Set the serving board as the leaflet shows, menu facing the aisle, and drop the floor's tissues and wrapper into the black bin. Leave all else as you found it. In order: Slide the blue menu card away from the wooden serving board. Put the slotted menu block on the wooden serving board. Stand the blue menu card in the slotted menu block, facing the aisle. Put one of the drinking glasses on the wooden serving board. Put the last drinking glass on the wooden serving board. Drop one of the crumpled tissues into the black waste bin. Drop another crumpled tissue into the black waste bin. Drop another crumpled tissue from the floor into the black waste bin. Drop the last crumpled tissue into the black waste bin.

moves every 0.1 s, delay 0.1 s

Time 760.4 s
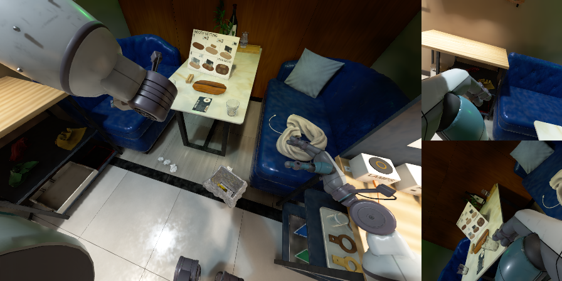C553 R574611319412501547547518587119t521486652i530630654m506630655e617628157 L438584357497569572600502503119t521513652i530370654m506370654e380485311

hold
B501501500
B503503500
B506506500
B509510500
B513514501
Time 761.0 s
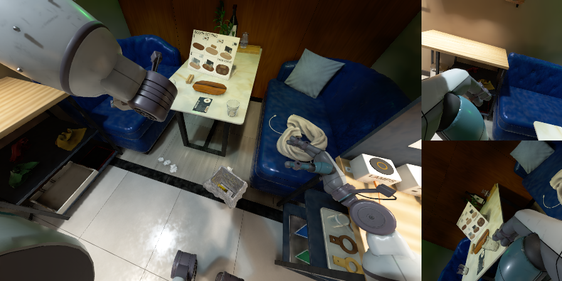C553 R574611319412500547547518587119t521486652i530630654m506630655e617628158 L438584357496569572600502503119t521513652i530370654m506370654e379485312

B516517501
B519519501
B521522500
B524525500
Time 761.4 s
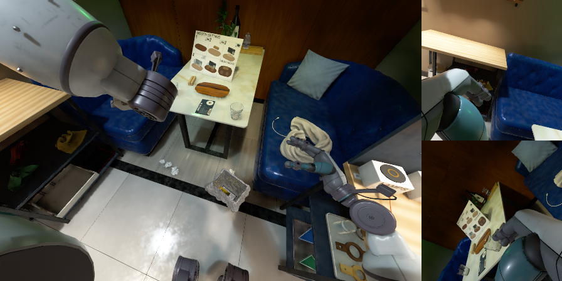C553 R574611319412501547547518587119t521486652i530630654m506630655e616628159 L438584357496569572600502503119t521513652i530370654m506370654e379485312

B527528501
B529531501
B531533501
B533534501
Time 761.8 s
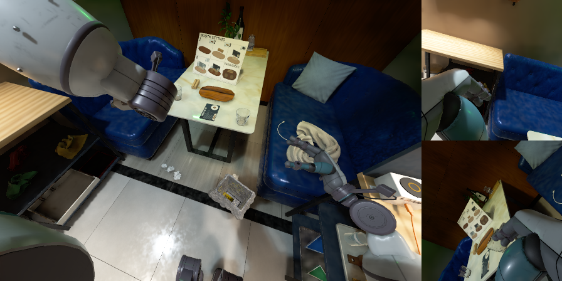C553 R574611319412501547547519587119t521486652i530630654m506630655e616628159 L438584357496569572600502503119t521513652i530370654m506370654e378485313

B535536501
B536538501
B537539501
B538540501
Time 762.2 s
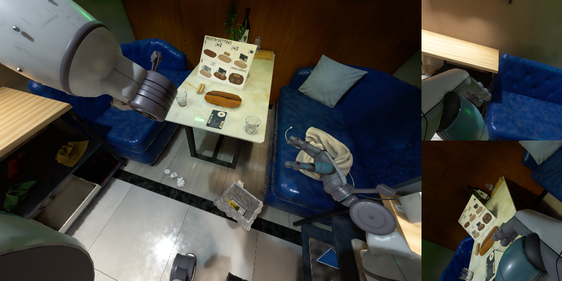C553 R574611319412501547547519587119t521486652i530630654m506630655e617628157 L438584356496569572600502503119t521513652i530370654m506370654e380485311

B539541501
B539541501
B539541502
B540541502
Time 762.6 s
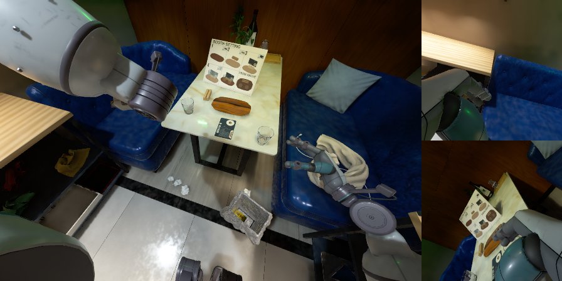C553 R574611319412501547547519587119t521486652i530630654m506630655e616628160 L438584356497569572600502503119t521513652i530370654m506370654e378485313

B539541501
B539541501
B538540501
B537538501
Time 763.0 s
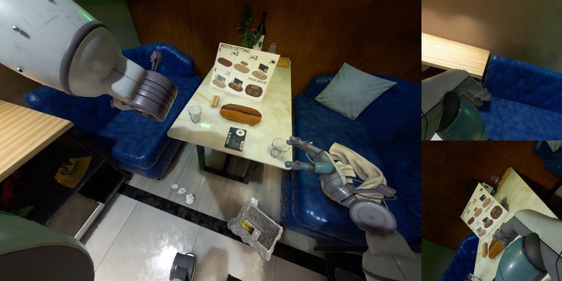C553 R574611319412501547547519587119t521486652i530630654m506630655e616628160 L438584356497569572600502503119t521513652i530370654m506370654e378485313

B535537501
B533535501
B531533501
B529531501
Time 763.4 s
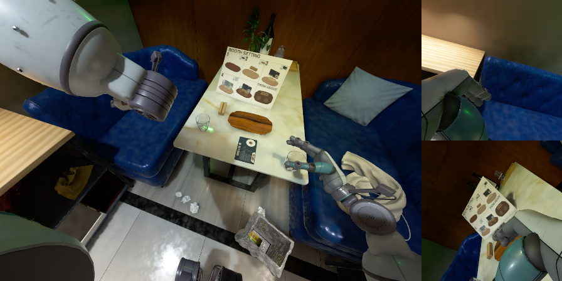C553 R574611319412501547547519587119t521486652i530630654m506630655e616627159 L438584356497569572600502503119t521513652i530370654m506370654e379485312

B527529501
B525526501
B523523501
B520520501
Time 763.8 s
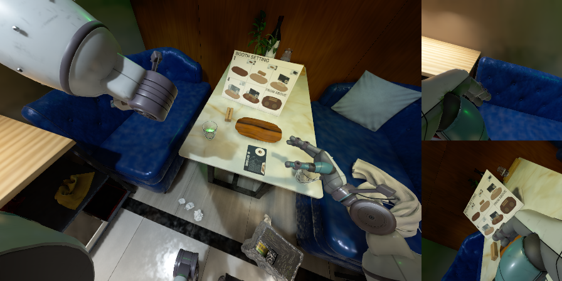C553 R574611319412501547547519587119t521486652i530630654m506630655e617627158 L438584356497569572600502503119t521513652i530370654m506370654e379485312

B516517500
B513514500
B510511500
B507508500
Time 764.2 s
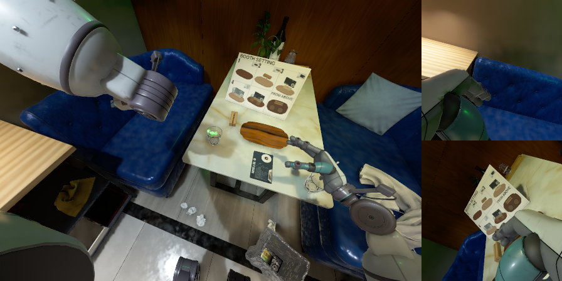C553 R574611319412501547547519587119t521486652i530630654m506630655e617627158 L438584356497569572600502503119t521513652i530370654m506370654e379485311

B504504500
hold
hold
hold
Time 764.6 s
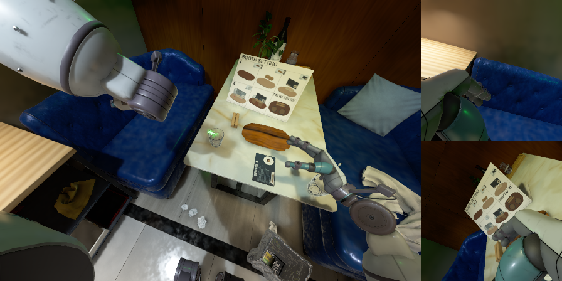C553 R574611319412501547547519587119t521486652i530630654m506630655e617628157 L438584357497569572600502503119t521513652i530370654m506370654e380485311

hold
hold
R495500510500500495500t500501500i500499500m500499500 L490504500499497498500
R491500520501499490500t500504501i500496501m500495500 L479508498499493495500e485500488
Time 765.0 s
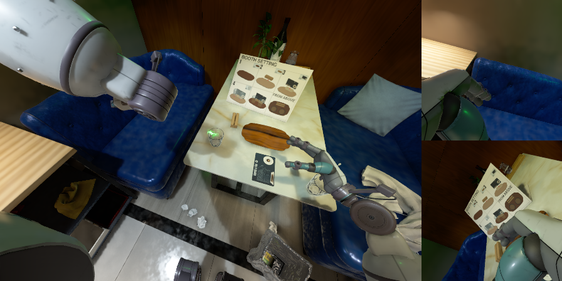C553 R573612320412502547547518587119t521487652i530629654m506630655e618628159 L436585356496570572600501504119t521514652i530370654m506370654e378485310

R485500529501499485500t500508501i500493501m500492500 L466512497499488492500e477500481
R482501534501498483500t500510501i500490501m500490500 L459514496498486491500e466509475
R481501535502498481500t500511500i500489500m500489500 L455516496497484490500e455522470
R481501534502498481500t500510500i500490500m500489500 L454516496497484490500e452529467
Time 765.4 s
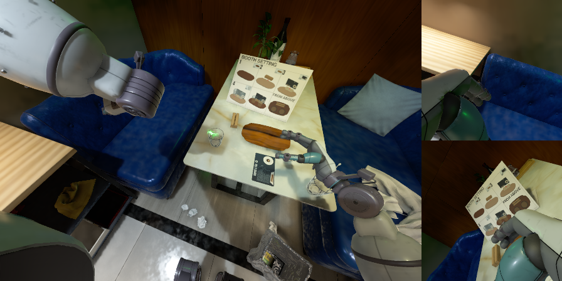C553 R568613331413519545547507588103t522496653i530619655m506621654e619633176 L423589355492572569598491520119t521514652i530370654m506370654e365490300

R481502533503498481500t500510500i500490500m500489500 L454516496498484490500e452533464
R482503532503497482500t500511500i500490500m500489500 L455516495498484490500e454537462
R482504530504497482500t500506500i500491500m500495500 L458517495498484489500e461535462
R482504528504496482500t500504500i500497500m500495500 L461517495498484489500e469524464
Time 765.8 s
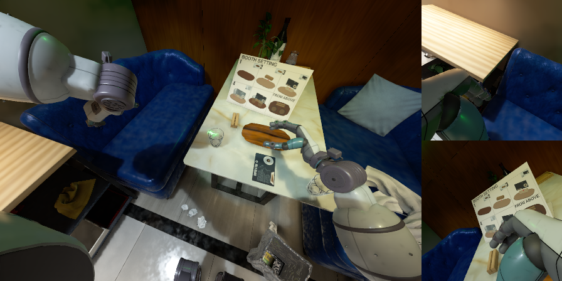C553 R561615345419539544544491590077t522509653i530606655m506607654e618637194 L404597353488576564588478542119t521514652i530370654m506370654e346504285

R482505526505496482500t500504500i500497500m500496500 L467517494498485489500e474526467
R482505526505496482500t500505500m500498500 L472517493497485489500
R481507524506495483500t499500500i500499500m500499500 L478519492497486488500e480533473
R482506523507494483500t500501500m500499500 L483520491497486488500e486519478
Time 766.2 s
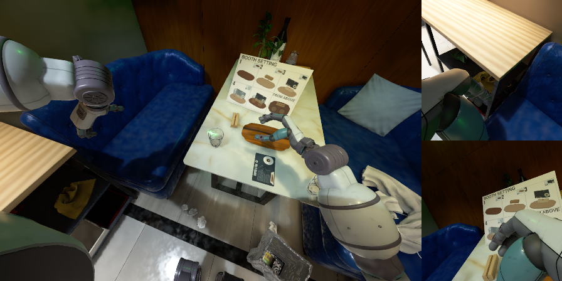C553 R552618357430557542532472591069t521514653i530602655m506603655e617637209 L390605350489580558569464563119t521514652i530370654m506370654e336517271

R483508520507494484500 L491520490497487487500e491512483
R484508519507494484500 L498521489497487486500
R483509517507494484500 L505521488497488486500
R483509516508493485500 L511523486496489485500
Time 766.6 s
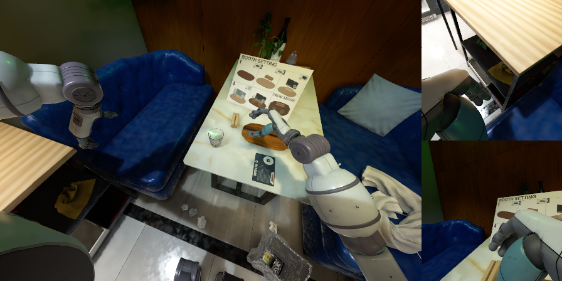C553 R546621365440567543517459589068t521514653i530602655m506602655e618635219 L388613346494584554551456574119t521514652i530370654m506370654e333521266

R483509514508492485500 L519524485496490484500
R484509514508492485500 L526524484496490484500
R485510513507492485500 L534524483496491484500
R485510512507491486500 L539524482497492483500
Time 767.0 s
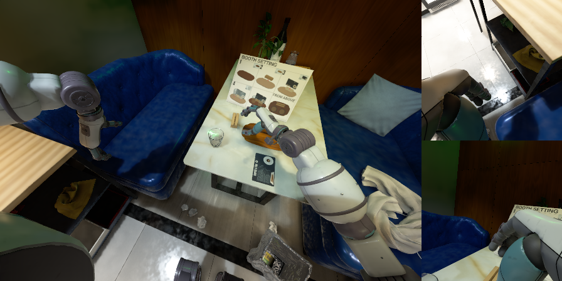C553 R540625371451574545497447585068t521514653i530602655m506602655e620631228 L397623340504587549529452583119t521514652i530370654m506370654e332526264

R486509512507490486500 L544524482497493484500
R488509513506490486500 L546523482497494485500
R489509514506490486500 L549522483498494486500
R490508514505490486500 L549520484499495488500
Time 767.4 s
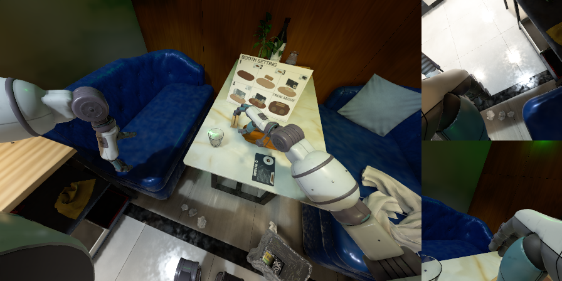C553 R535630376461580546475442578068t521514653i530602655m506602655e624624238 L416633332518586547509451587119t521514652i530370654m506370654e331541265

R492508513504489486500 L550519484499496490500
R493507513503488486500 L551517484499496491500e510567502
R495507514503488486500 L552515485499497493500e516569505
R497506514502488486500 L553513486499498495500
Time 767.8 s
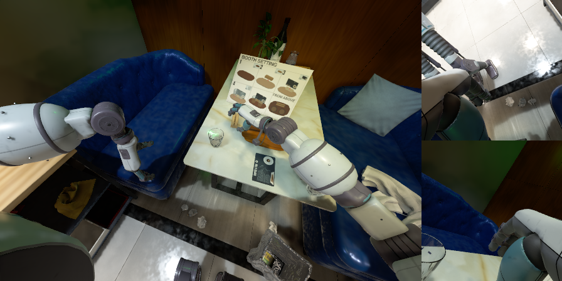C553 R531634382472584546448446567068t521514653i530602655m506602655e629612250 L440641325527584547496452588119t521514652i530370654m506370654e335569266

R499505514501487486500 L554511487500498497500
R500506514501487487500 L555510487e533562518
R501505515500487487500 L555507487e540555524
R502505515499487487500 L555505488501500501500
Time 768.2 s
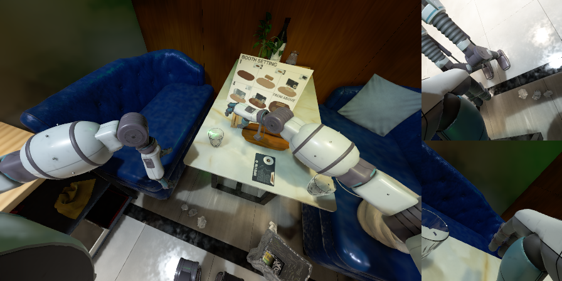C553 R531636387480588544430456556068t521514653i530602655m506602655e631598262 L460645320529583548493452587119t521514652i530370654m506370654e349596273

R504503515498486487500 L556504489501501503500
R505503514497486487500 L556503489501501504500
R506502515497486487500e489478527 L556502490501501505500
R507502514496487488500e487481526 L556502490501501505500e563530534
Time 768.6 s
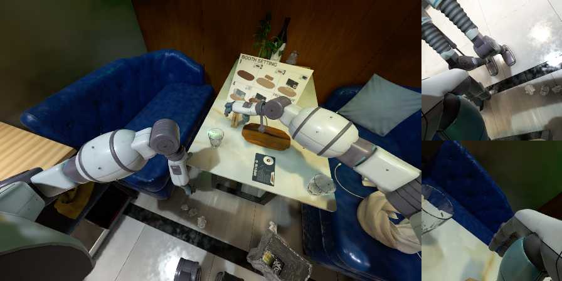C553 R533638393489592539413472541068t521514653i530603655m506602655e628587274 L483646316525583549496450587119t521514652i530370654m506370654e373617285

R507502514496487488500e485483525 L556502490501501505500e558510544
R508501513496488488500 L556503489501501505500e556500547
R506501511496490490500 L556503489501502504500e557493548
R505500508497494493500 L555503489500502504500e559491543
